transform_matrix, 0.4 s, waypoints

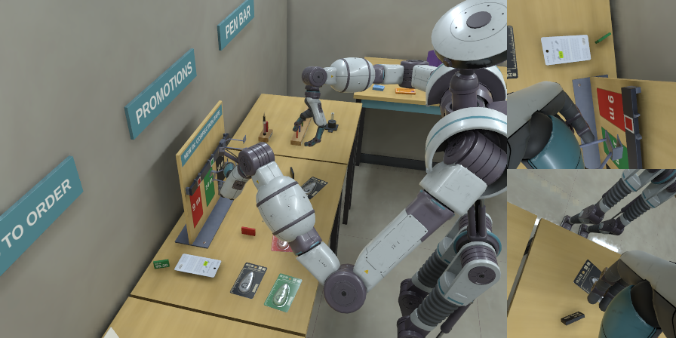R 583 -372 174, 55 12 -82, -77 46 -45, 64, tips 21 16 153, 30 100 155, 6 100 154. L 754 123 269, 55 -77 -31, -12 -45 88, 24, tips 21 -27 153, 23 -87 155, 9 -55 79. Base. Camera 247 1332 1183, 26 -79 -56, -96 -29 -4
right matrix: -0.322 -0.768 0.554 0.583 -0.880 0.458 0.123 -0.372 -0.348 -0.448 -0.823 0.174; gripper: 0.064; thumb: 0.021 0.016 0.153; index: 0.030 0.100 0.155; middle: 0.006 0.100 0.154
left matrix: 0.824 -0.123 0.553 0.754 0.450 -0.449 -0.772 0.123 0.343 0.885 -0.315 0.269; gripper: 0.024; thumb: 0.021 -0.027 0.153; index: 0.023 -0.087 0.155; middle: 0.009 -0.055 0.079
base: 0.000 0.000 0.000

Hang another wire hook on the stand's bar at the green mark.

right matrix: -0.322 -0.768 0.554 0.583 -0.880 0.458 0.124 -0.372 -0.349 -0.447 -0.823 0.173; index: 0.030 0.100 0.154
left matrix: 0.881 0.015 0.473 0.779 0.473 -0.087 -0.877 0.029 0.029 0.996 -0.084 0.285; gripper: 0.009; thumb: 0.023 -0.034 0.152; index: 0.024 -0.080 0.153
